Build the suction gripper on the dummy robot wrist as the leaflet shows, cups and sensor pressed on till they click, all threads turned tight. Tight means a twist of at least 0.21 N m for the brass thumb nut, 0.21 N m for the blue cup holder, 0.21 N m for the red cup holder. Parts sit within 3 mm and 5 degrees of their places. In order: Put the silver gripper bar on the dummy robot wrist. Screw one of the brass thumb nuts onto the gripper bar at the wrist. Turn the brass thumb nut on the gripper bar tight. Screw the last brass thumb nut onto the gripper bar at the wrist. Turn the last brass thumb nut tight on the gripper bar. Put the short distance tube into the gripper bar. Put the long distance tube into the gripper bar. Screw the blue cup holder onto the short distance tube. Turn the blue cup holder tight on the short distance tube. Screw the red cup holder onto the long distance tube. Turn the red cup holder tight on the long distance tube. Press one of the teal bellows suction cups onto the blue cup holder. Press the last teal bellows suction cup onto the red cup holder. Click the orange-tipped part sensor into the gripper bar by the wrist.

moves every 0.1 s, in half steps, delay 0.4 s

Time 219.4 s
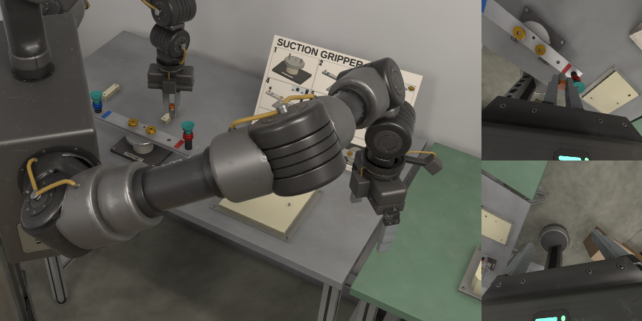C542 R564724465500600500526500404110e523641419 L465782615500600500600500494015e425688652

L498536501
L500522500
L501510498
L498504499
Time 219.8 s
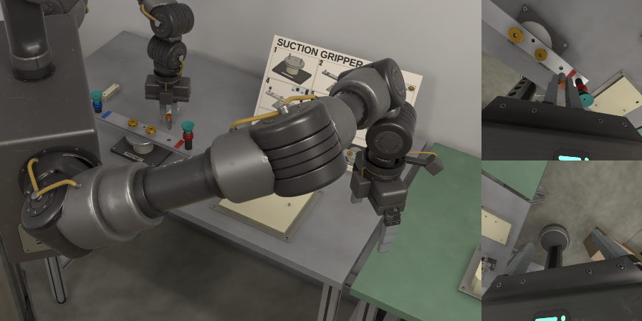C542 R564724464500600500526500404110e523641419 L463792615499600500600501494015e425692652

hold
hold
L500500500
hold
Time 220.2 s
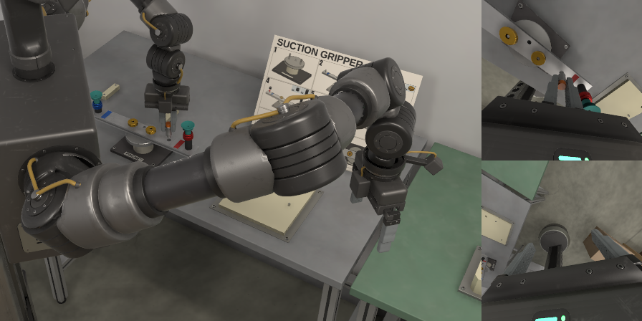C542 R564724465500600500526500404110e523641419 L462797616500600500600500494015e425695652

hold
L501504498
L501510498
L500518500
L500522500
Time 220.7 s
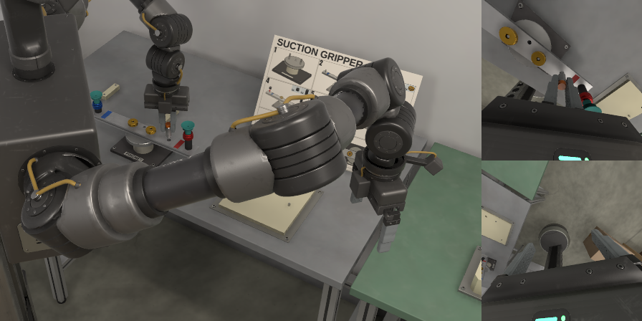C542 R564724465500600500526500404110e523641419 L462797616500600500600500494015e425695652

L500526500
L500524500
L500518500
hold
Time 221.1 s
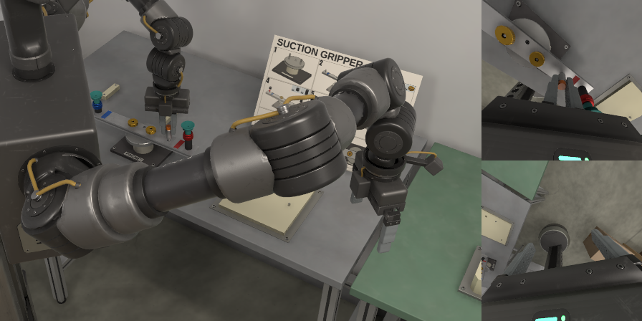C542 R564724464500600500526500404110e523641419 L462800616500600500600500494015e426696651

hold
hold
hold
L500512500
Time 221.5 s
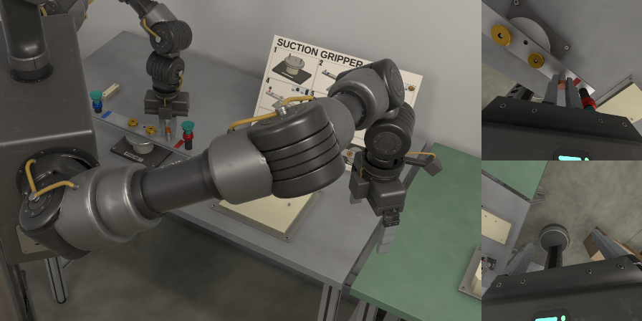C542 R564723464500600500526500404110e523641419 L462802615500600501600500494015e427698651

L500506500
L500500500
L500494500
hold
L502492501
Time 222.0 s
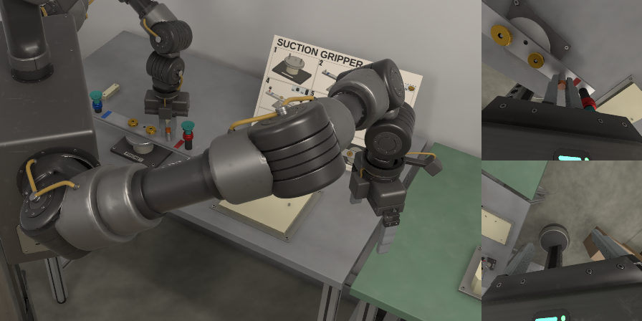C542 R564724464500600500526500404110e523641419 L462802615500600501600500494015e427698651

hold
hold
hold
L502492501500500500511
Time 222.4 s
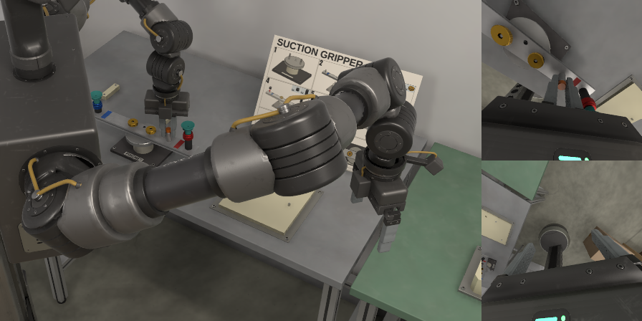C542 R564724465500600500526500404110e523641419 L462802615500600500600500494015e426698651

hold
hold
hold
hold
hold
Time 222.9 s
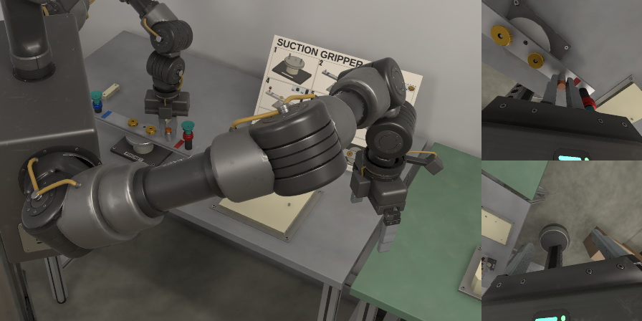C542 R564724465500600500526500404110e523641419 L463801616500600500600500494026e426697651

L500474500
L498444499500500500540
L498414499500500500540
L501398498500500500540e482452505
Re500500500 L510394493500500500530e498448501
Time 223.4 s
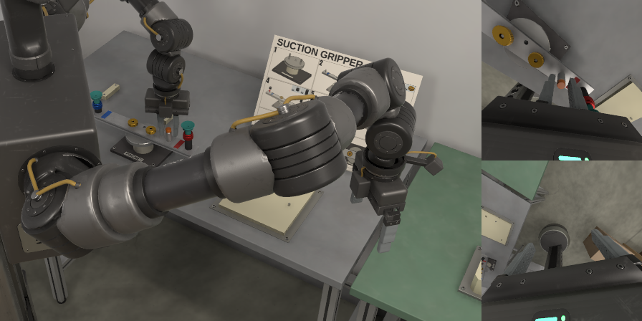C542 R564724465500600500526500404110e523641419 L463801616500600500600500494026e426697651

L522404481e521452493
L541430464e561448484
L558452450e590448475
L558472450
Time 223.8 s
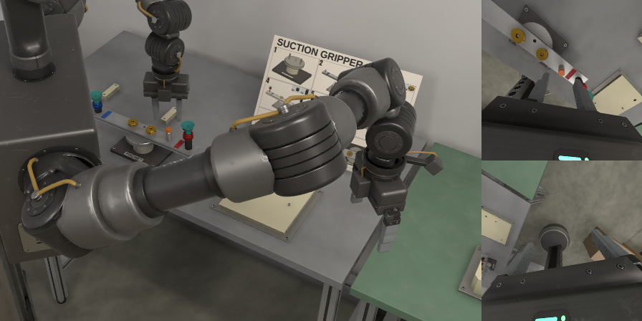C542 R564724465500600500526500404110e523641419 L463782615501600500600499494061e422687652

L546484461
L522494479
L506498493500500500500
hold
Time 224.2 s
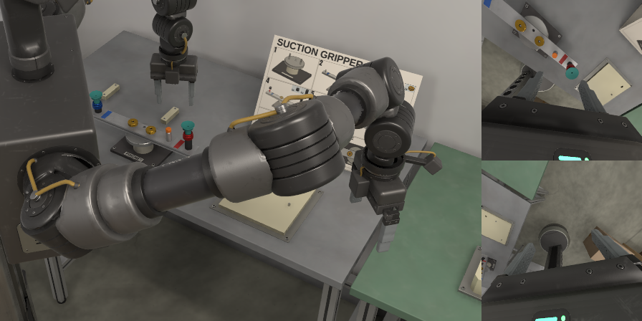C542 R564723465500600500526500404110e523641419 L472769608501600500600499494070e436678649

hold
hold
hold
hold
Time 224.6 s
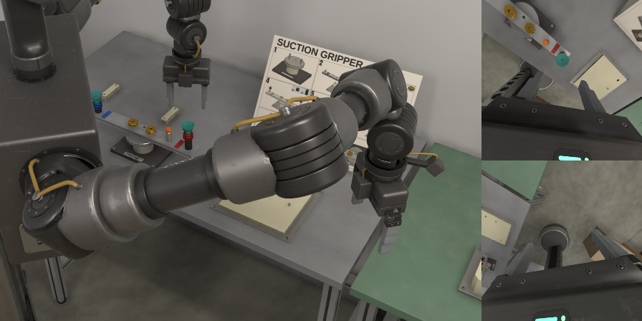C542 R565724464500600500526500404110e523641419 L476767603500600500600500494070e440677647

hold
hold
hold
hold
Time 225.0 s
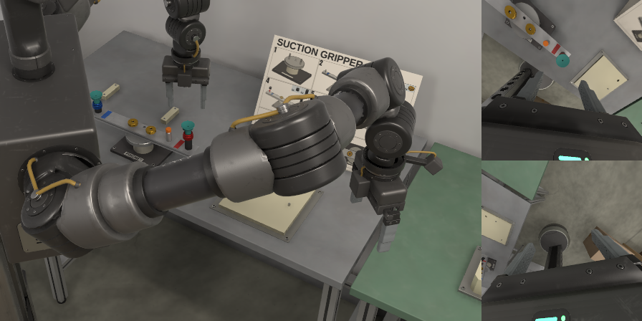C542 R564724465500600500526500404110e523641419 L476768604500600500600500494070e440677647

hold
hold
hold
hold
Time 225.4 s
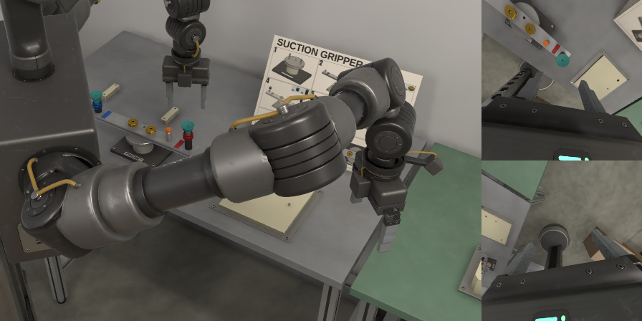C542 R564724465500600500526500404110e523641419 L476768604500600500600500494070e440677647

hold
hold
hold
hold
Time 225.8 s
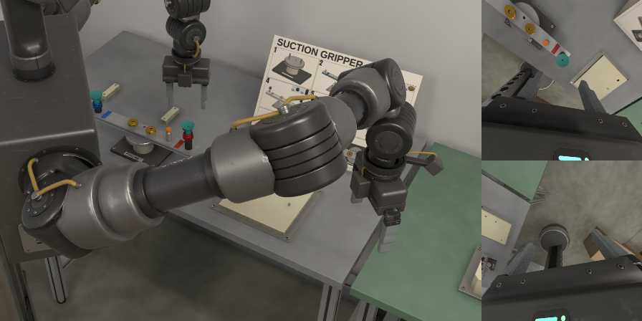C542 R564724464500600500526500404110e523641419 L476768604500600500600500494070e440677647

hold
hold
hold
hold
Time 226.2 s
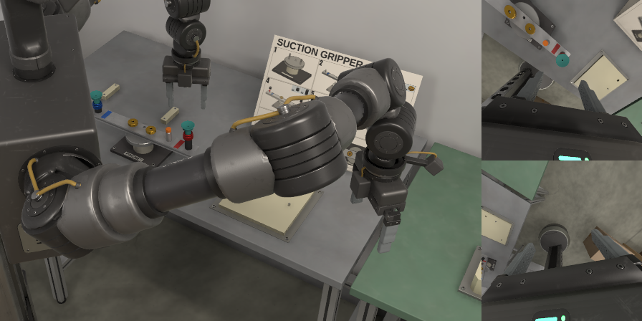C542 R564724464500600500526500404110e523641419 L476768604500600500600500494070e440677647

done
